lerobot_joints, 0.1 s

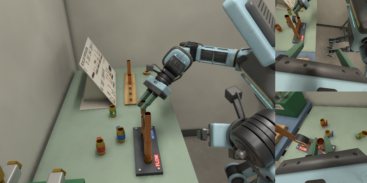R joints 122 35 -80 109 -125 61 50, 621 -49 173, 67 42 -62, 52 -85 -1, 21. L joints 105 64 -28 103 133 -102 141, 418 288 309, -8 -74 -66, -99 10 0, 110. Torso joints 302. Base. Camera 620 707 698, 2 -86 -52, -100 0 -3
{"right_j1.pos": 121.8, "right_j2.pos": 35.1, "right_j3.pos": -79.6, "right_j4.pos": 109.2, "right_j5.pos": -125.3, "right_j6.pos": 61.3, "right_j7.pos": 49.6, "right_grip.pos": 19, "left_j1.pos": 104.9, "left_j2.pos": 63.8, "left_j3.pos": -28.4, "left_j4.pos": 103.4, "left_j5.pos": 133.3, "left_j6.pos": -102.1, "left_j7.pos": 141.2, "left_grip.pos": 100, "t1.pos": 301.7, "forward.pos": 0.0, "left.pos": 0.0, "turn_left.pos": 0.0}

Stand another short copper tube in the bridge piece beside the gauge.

{"right_j1.pos": 121.4, "right_j2.pos": 34.7, "right_j3.pos": -79.8, "right_j4.pos": 109.3, "right_j5.pos": -126.1, "right_j6.pos": 61.4, "right_j7.pos": 50.2, "right_grip.pos": 0, "left_j1.pos": 104.9, "left_j2.pos": 63.9, "left_j3.pos": -28.3, "left_j4.pos": 103.5, "left_j5.pos": 133.3, "left_j6.pos": -102.0, "left_j7.pos": 141.2, "left_grip.pos": 100, "t1.pos": 301.8, "forward.pos": 0.1, "left.pos": -0.2, "turn_left.pos": 0.0}
